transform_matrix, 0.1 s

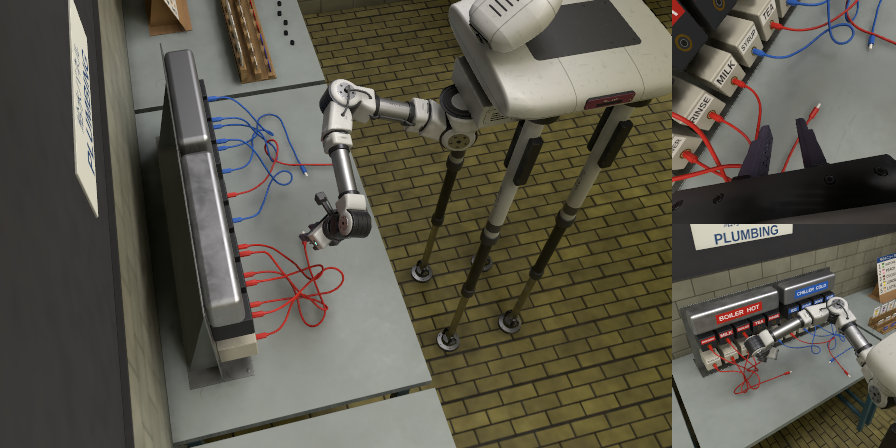R 718 183 180, 40 -51 -76, -79 -61 -1, 30. Base. Camera 936 1148 1640, -17 -55 -82, -97 25 3
matrix: 0.457 -0.793 0.404 0.718 -0.604 -0.610 -0.513 0.183 0.653 -0.010 -0.757 0.180; gripper: 0.030
base: 0.000 0.000 0.000

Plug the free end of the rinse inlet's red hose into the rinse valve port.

matrix: 0.353 -0.886 0.300 0.707 -0.674 -0.463 -0.576 0.146 0.649 0.001 -0.760 0.155
